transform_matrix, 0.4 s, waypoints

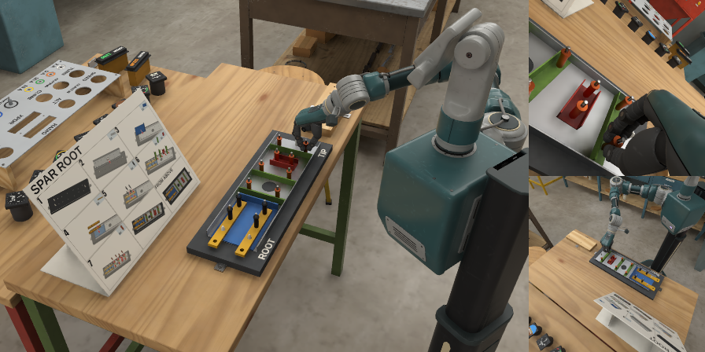R 536 -56 58, 4 1 -100, 86 51 4, 1, tips 16 37 124, 24 53 125, 6 55 126, -10 42 56, -22 42 51. Base. Camera -437 768 1013, 63 -44 -64, -58 -82 0
matrix: -0.515 0.856 0.043 0.536 0.857 0.515 0.008 -0.056 -0.016 0.041 -0.999 0.058; gripper: 0.001; thumb: 0.016 0.037 0.124; index: 0.024 0.053 0.125; middle: 0.006 0.055 0.126; ring: -0.010 0.042 0.056; little: -0.022 0.042 0.051
base: 0.000 0.000 0.000

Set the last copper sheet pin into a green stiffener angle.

matrix: -0.514 0.857 0.039 0.536 0.858 0.514 0.005 -0.056 -0.015 0.036 -0.999 0.059; gripper: 0.004; thumb: 0.016 0.036 0.124; index: 0.024 0.054 0.126; middle: 0.006 0.056 0.126; ring: -0.010 0.043 0.056
